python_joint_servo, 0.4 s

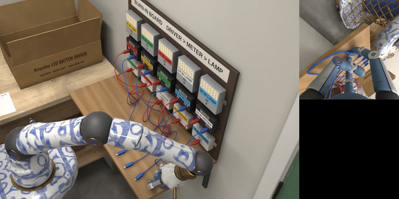R joints 51 53 15 67 -1 93 -159, 418 -281 12, -29 48 -83, -43 71 56, 28, tips 0 28 102, 17 9 147, -16 9 147. Torso joints 527. Base. Camera 25 -831 1053, 40 61 -68, 85 -53 2
arm.servo_j([0.892, 0.922, 0.265, 1.171, -0.013, 1.629, -2.778])
arm.gripper.move(0.028)
arm.move_thumb(0.000, 0.028, 0.102)
arm.move_index(0.017, 0.009, 0.147)
arm.move_middle(-0.016, 0.009, 0.147)
torso.move(0.527)
base.move(0.000, 0.000, 0.000)

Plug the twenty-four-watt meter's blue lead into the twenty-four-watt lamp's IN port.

arm.servo_j([0.910, 0.818, 0.259, 1.315, -0.013, 1.463, -2.753])
arm.move_thumb(0.000, 0.028, 0.103)
